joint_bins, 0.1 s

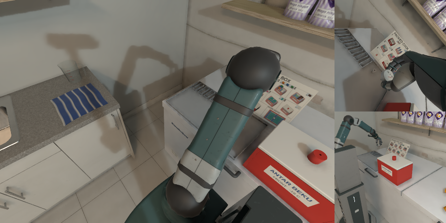R joints 78 30 96 17 0, 202 -611 290, 1 -1 -100, 20 -98 1, 32, tips 15 22 124, 24 70 125, 7 70 125. Torso joints 755. Base. Head -41 48. Camera 0 121 865, 51 -43 -74, -65 -76 0

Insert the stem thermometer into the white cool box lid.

128 116 138 129 128 46 128 128 128 128 128 128 128 128 128 128 128 128 128 128 128
